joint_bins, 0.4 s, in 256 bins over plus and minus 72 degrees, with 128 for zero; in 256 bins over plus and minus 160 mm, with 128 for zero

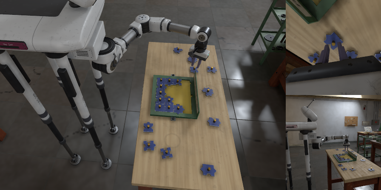R joints -68 94 86 92 86 94 94, 751 201 46, 0 0 -100, -88 47 0, 26. Torso joints 583. Base. Camera 510 -759 916, -6 62 -78, 100 9 0

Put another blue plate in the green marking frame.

128 126 130 128 130 126 128 60 128 128 128 128
